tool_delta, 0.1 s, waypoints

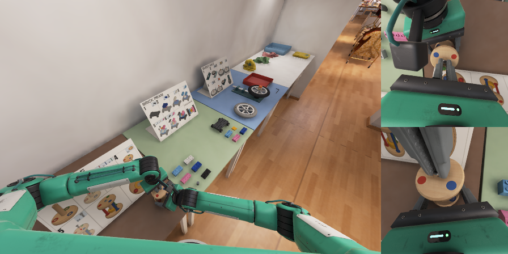R -152 785 271, -73 62 28, 36 -1 93, 75. L -157 703 275, 0 100 2, -72 1 -69, 10. Base. Camera 1603, 0 71 70, 100 0 0

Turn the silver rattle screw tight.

R500501500500500501490 L500501500500500531490 B500500500
